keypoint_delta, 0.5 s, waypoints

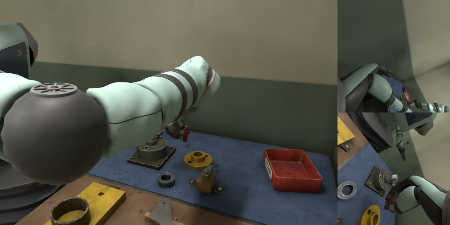R 13 287 579, 24 93 29, -67 -6 74, 9, tips 13 28 104, 19 50 105, 6 49 105. L -297 290 846, 68 -31 -67, -73 -24 -63, 81, tips 13 10 103, 18 -89 104, 3 -90 105. Camera 394, -1 37 93, 100 3 0

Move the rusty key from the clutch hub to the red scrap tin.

R614508488512498482544495478t500515495i500493497m499492496 L500500500500500500500500500t500500500i500500500m500500500
